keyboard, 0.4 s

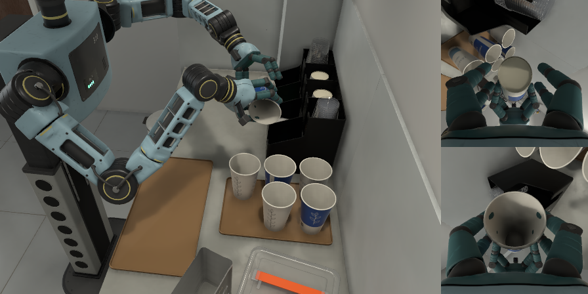R 116 562 795, 72 56 41, -64 77 8, 67, tips 19 -40 131, 19 43 131, -19 40 131, -19 -39 131. L 121 559 879, 52 50 -69, 63 -77 -7, 73, tips 19 44 131, 19 -44 131, -19 -44 131, -19 44 131. Base. Camera 855, 0 67 74, 100 0 0

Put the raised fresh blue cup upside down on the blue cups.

R> x15 L> s1 x9 thumb 0 -6 0 index 0 6 0 middle 0 6 0 ring 0 -5 0
